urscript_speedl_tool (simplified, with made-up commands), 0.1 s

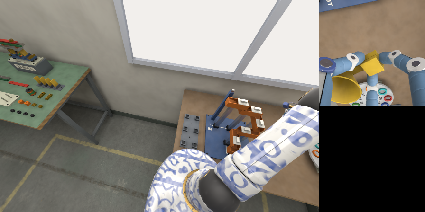R 668 597 302, 2 100 0, 81 -2 59, 27, tips 0 -21 146, 17 10 146, -19 12 146. Base. Camera 815, 0 82 57, 100 0 0

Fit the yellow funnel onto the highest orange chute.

speedl(in_tool([0.152, -0.085, -0.153, -0.01, 0.03, 0.18]), a=5)
rq_move(233)
set_thumb([0.000, 0.000, 0.000])
set_index([0.000, 0.000, 0.000])
set_middle([0.000, 0.000, 0.000])
set_base([0.000, 0.000, 0.00])
